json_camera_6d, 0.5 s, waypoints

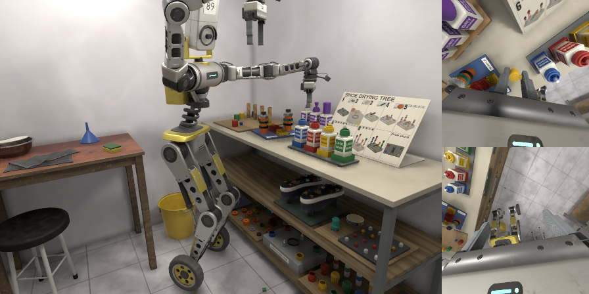R 125 -376 999, 4 95 30, -42 29 -86, 110. L 466 -224 1480, 5 95 30, -40 29 -87, 24. Base. Camera 1231, -4 -95 -30
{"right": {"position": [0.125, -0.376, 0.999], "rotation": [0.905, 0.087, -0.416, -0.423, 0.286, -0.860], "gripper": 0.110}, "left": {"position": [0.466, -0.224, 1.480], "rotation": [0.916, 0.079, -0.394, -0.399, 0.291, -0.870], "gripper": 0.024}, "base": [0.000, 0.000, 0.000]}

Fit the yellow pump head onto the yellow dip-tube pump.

{"right": {"position": [0.124, -0.377, 0.999], "rotation": [0.905, 0.087, -0.416, -0.423, 0.285, -0.860], "gripper": 0.110}, "left": {"position": [0.465, -0.224, 1.480], "rotation": [0.916, 0.077, -0.394, -0.399, 0.290, -0.870], "gripper": 0.000}, "base": [0.000, 0.000, -0.239]}
